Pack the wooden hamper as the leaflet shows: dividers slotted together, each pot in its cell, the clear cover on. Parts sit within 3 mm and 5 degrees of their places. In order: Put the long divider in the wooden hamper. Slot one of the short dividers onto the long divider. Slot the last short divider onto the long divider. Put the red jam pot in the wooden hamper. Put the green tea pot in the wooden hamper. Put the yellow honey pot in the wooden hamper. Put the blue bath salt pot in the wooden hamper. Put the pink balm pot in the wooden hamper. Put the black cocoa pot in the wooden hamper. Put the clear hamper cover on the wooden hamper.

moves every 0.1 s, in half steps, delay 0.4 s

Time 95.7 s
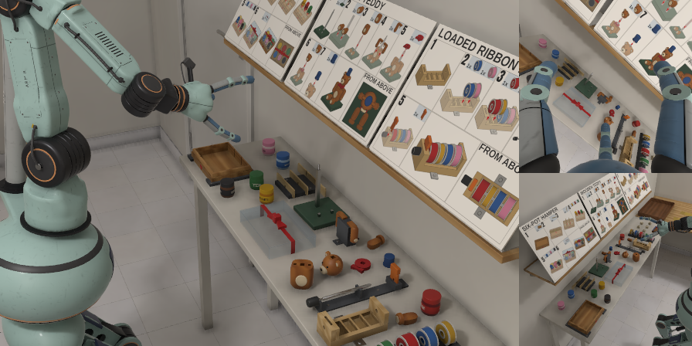C528 R483649623572536559565494424142t500418647i571541647m429541647e372580618

hold
B503497500
B511491500
B522483500
B530476501
B535472501
B537470500
B534472500
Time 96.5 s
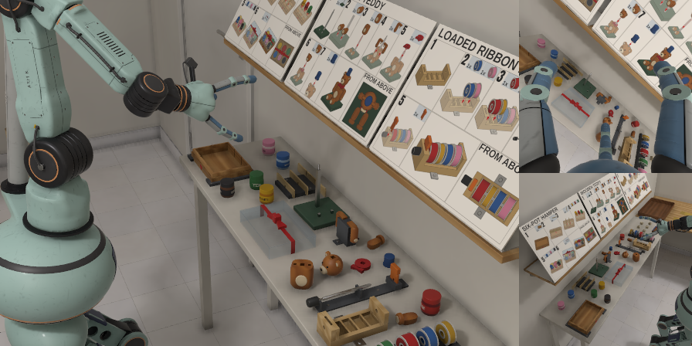C528 R488649622573535559565493424142t500418647i571541647m429541647e378580617

B528478500
B518486500
hold
hold
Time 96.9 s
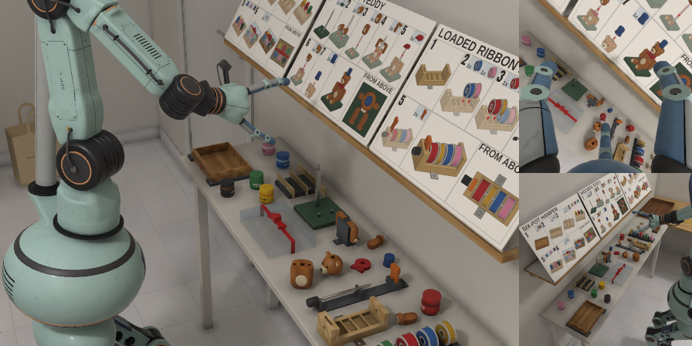C528 R509649619572536559565494424142t500418647i571541647m429541647e397580613

hold
hold
hold
hold
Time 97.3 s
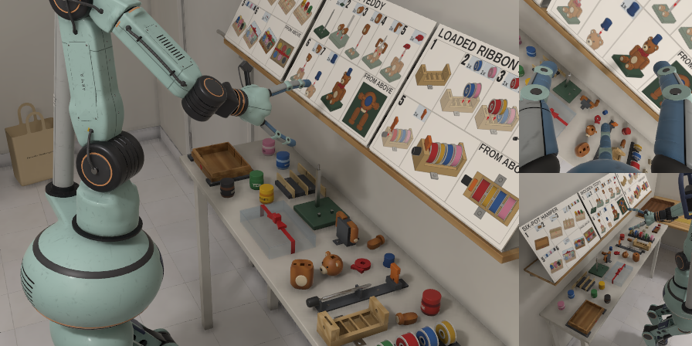C528 R515649618572536559565494424142t500418647i571541647m429541647e403580612

hold
hold
R500506500
R500516500e500514500
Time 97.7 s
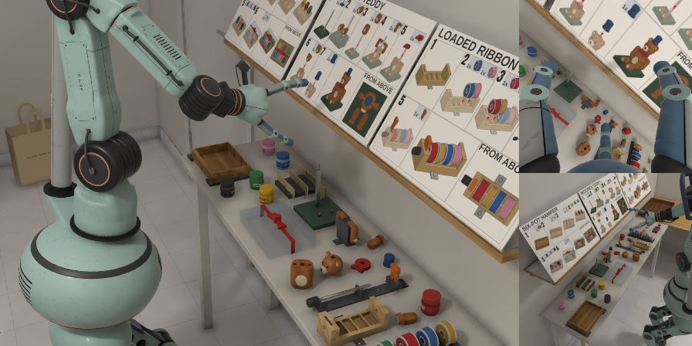C528 R514649618572536559565494424142t500418647i571541647m429541647e403580612

R500524500e497528502
R497532500e497538502
R499538498e501538502
R502546499e504538499
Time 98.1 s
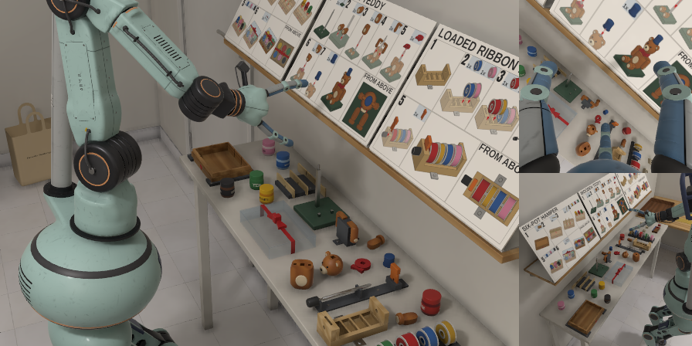C528 R514650618572536559565494424142t500418647i571541647m429541647e403580612

R503548500e506538498
R501546502e504540499
R500542500e501540502
R500542500e501540504
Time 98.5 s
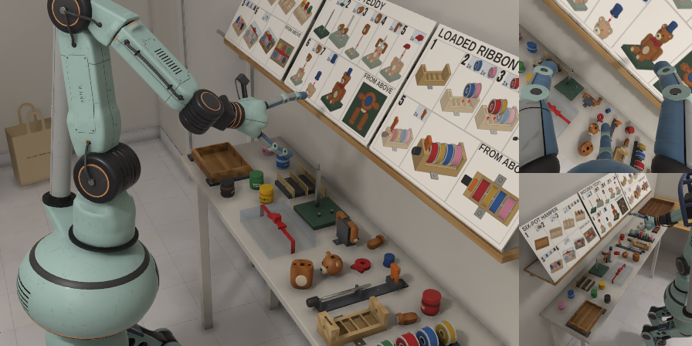C528 R514659618572536559565494424142t500418647i571541647m429541647e404589612

R500540500e501540504
R500542500e504540505
R500544500e505540504
R501542502e505542506
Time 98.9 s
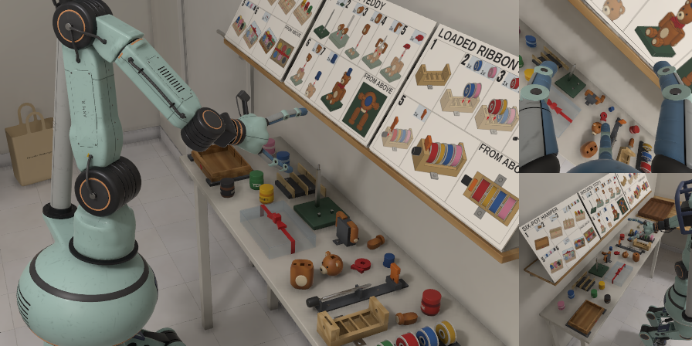C528 R514668618572536559565494424142t500418647i571541647m429541647e405596612

R503542500e503544508
R500542500e504544509
R500540500e503544510
R501540502e504544512
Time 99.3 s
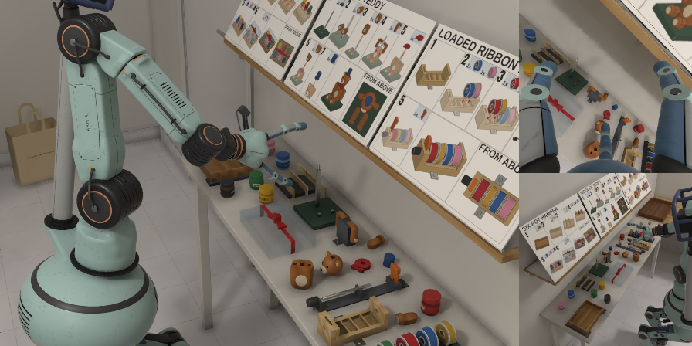C528 R514678618572536559565494424142t500418647i571541647m429541647e406604613

R503538500e502546513
R502540499e502548516
R500542500e503550518
R500540500e503548518
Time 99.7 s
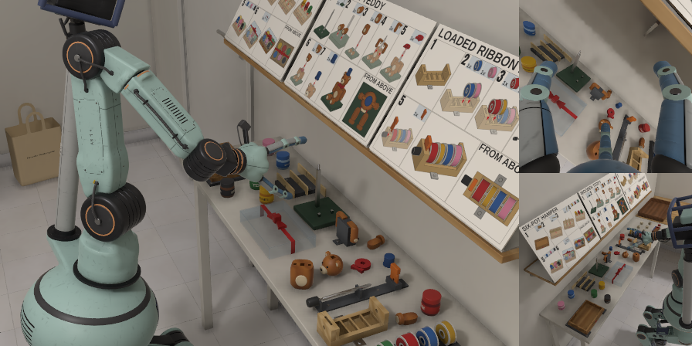C528 R514687618572536559565494424142t500418647i571541647m429541647e407614616

R500540500e506548518
R500538500e506546518
R500538500e505546516
R497536500e505544516
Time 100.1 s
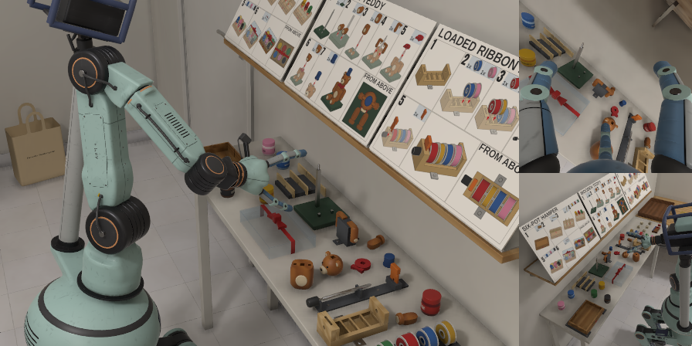C528 R515696618572536559565494424142t500418647i571541647m429541647e407625619

R497532500e504540515
R499524498e501532512
R500514500e501518504
R500506500
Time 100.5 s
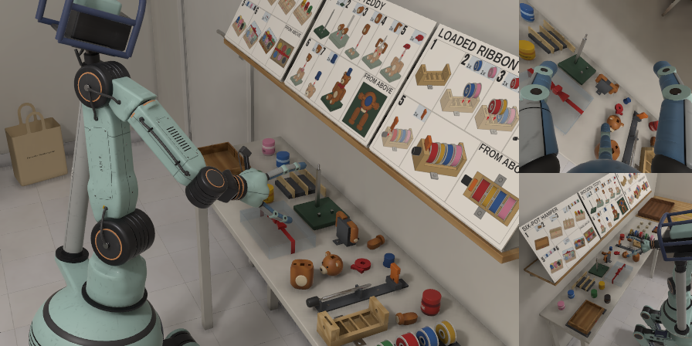C528 R514704618572536559565494424142t500418647i571541647m429541647e409635623

hold
hold
hold
R509508516491494514500t500508500i493496500m507496500
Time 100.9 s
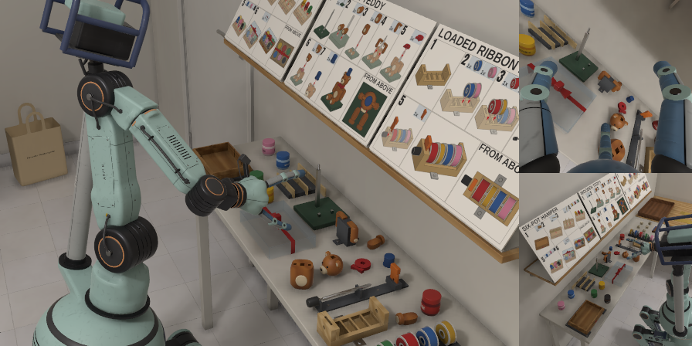C528 R514709618572536559565494424142t500418647i571541647m429541647e409642625

R518514534478488531500t500512500i490494500m510494500
R521516549466486538500t500511500i490495500m510495500
R521516559455484541500t500508499i491495499m509495499
R522516566449484535500t500506500i491495500m509495500
R522516576447486529500t500505500i491494500m509494500
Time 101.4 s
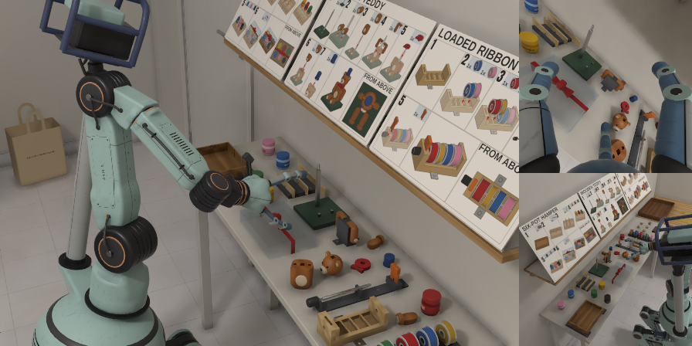C528 R516711622565548559569496428132t500426647i564537647m436537647e408641622

R517516587448484521500t500506500i490494500m510494500
R516518595454480515500t500507500i490494500m510494500
R518522601465478506500t500508500i490494500m510494500
R516526605474476502500t500508500i490494500m510494500
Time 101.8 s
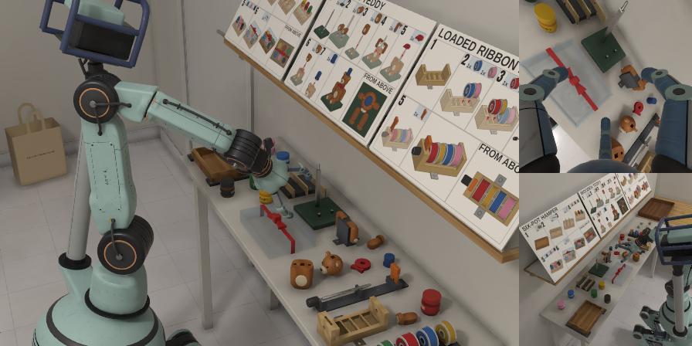C528 R520715634544578544578492438112t500434647i554532647m446532647e409639613

R514526606483474498500t500508500i490494500m510494500
R516528605491472492500t500508500i489494500m511494500
R515528604495472486500t500508500i489494500m511494500
R515530604498472484500t500511500i489494500m511494500
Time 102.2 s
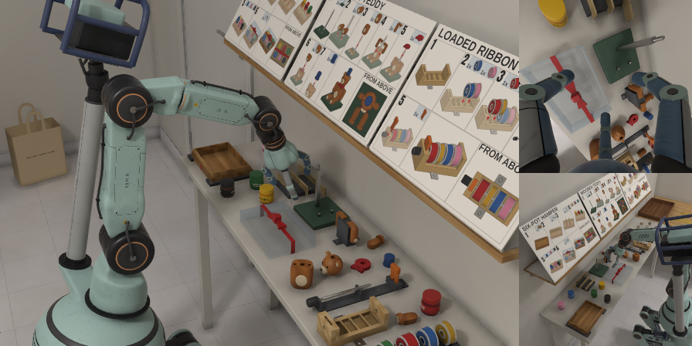C528 R524720658531593521588480457085t500444647i541524647m459524647e430639607

R523528598502472479500t500512500i489494500m511494500
R532526596502468476500t500512500i489494500m511494500
R538526594501464477500t500512500i495497500m505497500
R542530591494458479500t500513500i495497500m505497500
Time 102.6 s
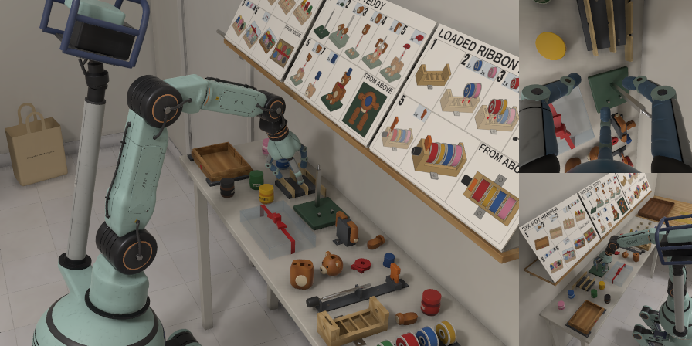C528 R527725679534592521593472475062t500453647i530517647m470517647e439642613

R538536579486454485500t500513500i496498500m504498500
R529540563480456493500t500502499i495497498m505497498
R520536540483468498500t500509496i486492493m514492493
R515532524487478500500t500504499i496498498m504498498
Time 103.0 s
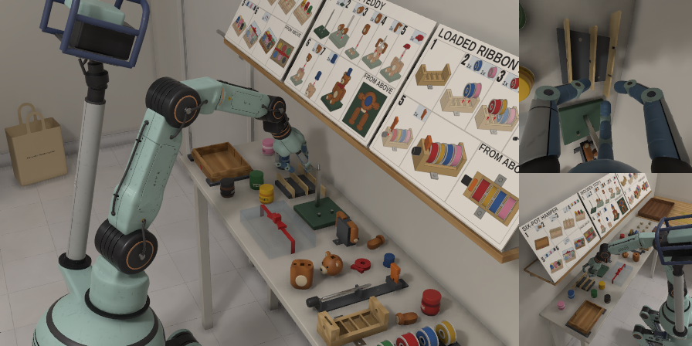C528 R535732704542585531589455503034t500471647i520512647m480512647e452649626

R509518508t500510497i491495496m509495496
Rt500513495i488493493m512493493
Rt500498501i504502502m496502502
Rt500494504i510506505m490506505
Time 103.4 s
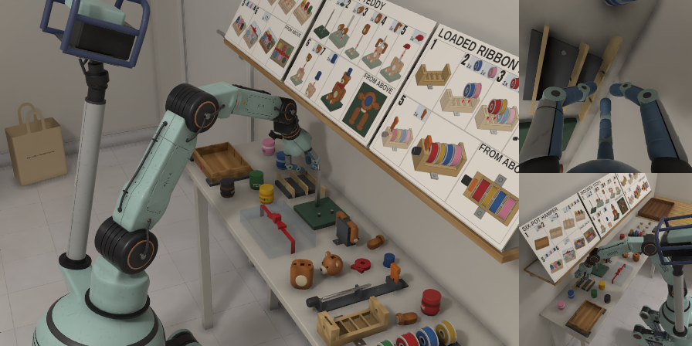C528 R539739714537588530584454530014t500479645i511506644m489506643e459656634

R502502499498500501500
R506508501493500510500
R508514501486500521500
R508518501479500526500
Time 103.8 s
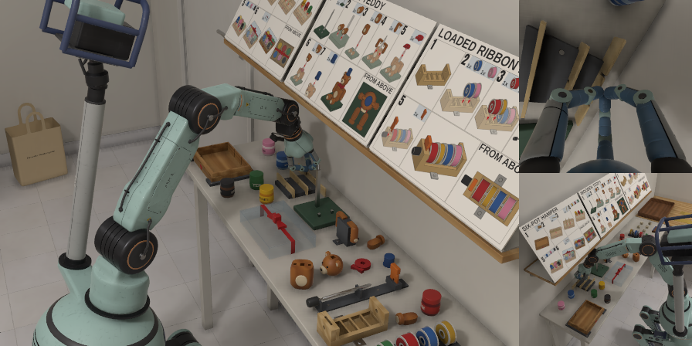C528 R540740714536588530583455532006t500486644i508504643m492504643e460658636

R510518503477502527500
R510520503477502529500
R507520502479500528500
R504518502481500524500
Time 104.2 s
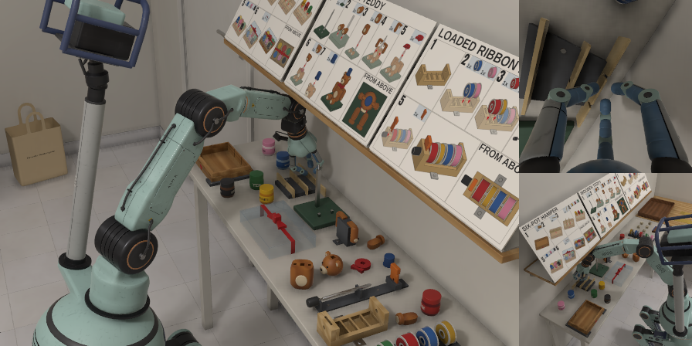C528 R541742714527594522587466536021t500481647i516509646m484509646e464661639

R503514500484500519500
R503508500490500510500
hold
hold
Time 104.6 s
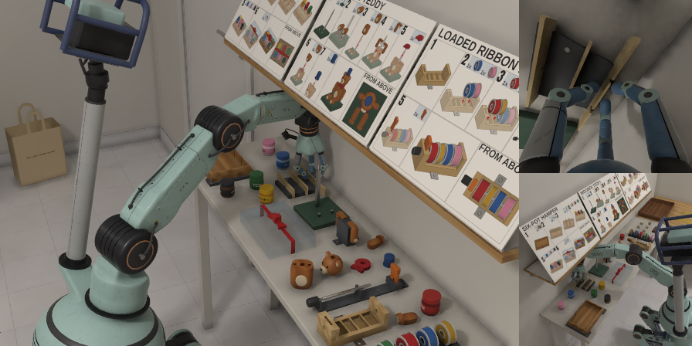C528 R542747714505600504592494539022t500481647i516509646m484509646e476682652

hold
R500500500t500505500i496498500m504498500
hold
Rt500505500i496497500m504497500
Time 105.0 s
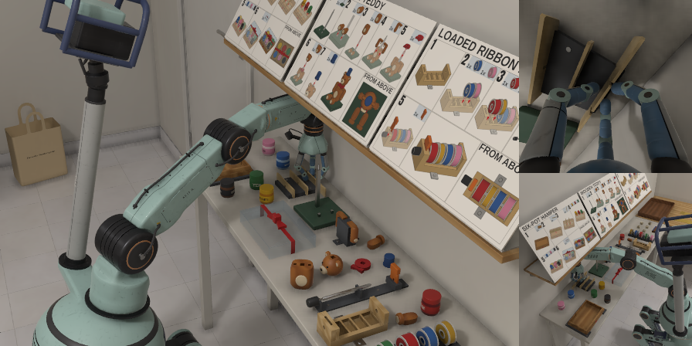C528 R542748714500600500592500539022t500481647i516509646m484509646e479689655

Rt500505500i496497500m504497500
Rt500505500i496497500m504497500
Rt500505500i495498500m505498500
Rt500500499i499500500m505497500
Rm505497499
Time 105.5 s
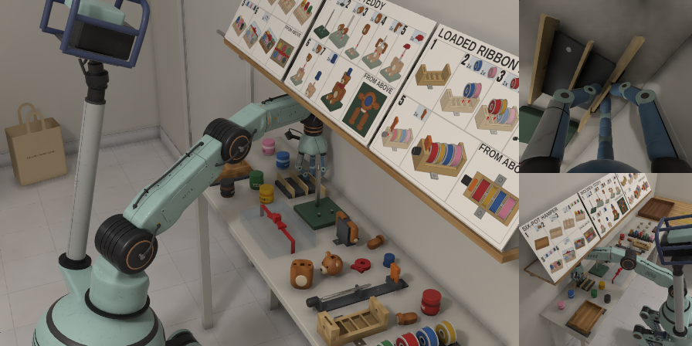C528 R542748714500600500592500539013t500486647i513508647m487508647e479688655

Rt500503499i498498499m502498499
Rt500513494i487492492m511493492
Rt500522488i477486483m521487483
Rt500526484i472483477m527483476
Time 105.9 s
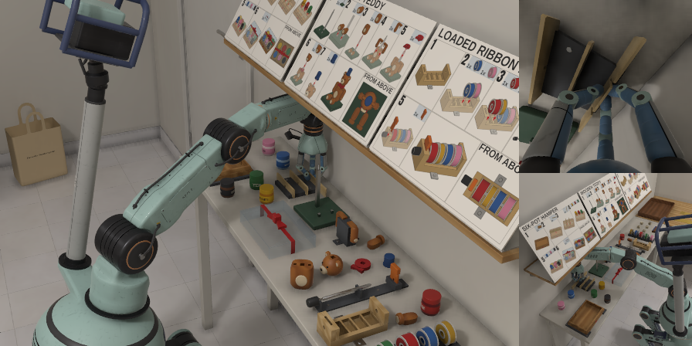C528 R542748714500600500592500539006t500488647i509506647m492506648e479688655

R500498500
R500486503
R500474507498502494500
R498472524494504479500
